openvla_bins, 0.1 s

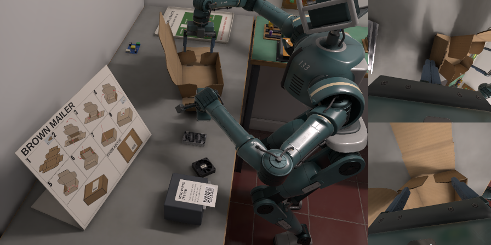R 62 -319 1592, -6 77 64, 100 3 5, 105. L 64 -50 1365, -3 11 99, -1 -99 11, 0. Base. Camera 946, 1 -73 -69

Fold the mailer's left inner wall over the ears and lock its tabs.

128 128 128 128 128 128 245 128 128 130 129 128 128 12 128 128 128
